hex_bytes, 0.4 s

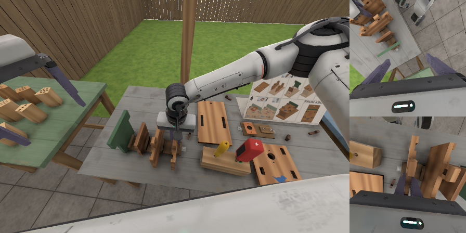R 5 477 241, 0 100 0, -99 0 11, 15. L -308 237 181, 0 100 0, -50 0 -87, 128. Base. Head -9 52. Camera 565, 0 78 62, 100 0 0

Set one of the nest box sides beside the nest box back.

7F27EB5DE8207FE81BFFF800800800800800800000800800800800800
